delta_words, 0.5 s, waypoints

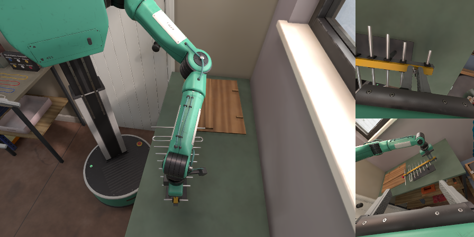R -475 437 354, 87 47 14, -8 41 -91, 110. L -1 772 297, 0 100 0, -6 0 -100, 11. Base. Camera 908, 0 76 65, 100 -1 0

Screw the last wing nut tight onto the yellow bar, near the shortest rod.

R right 0 L away 1 cw 38 close 10 B500500500
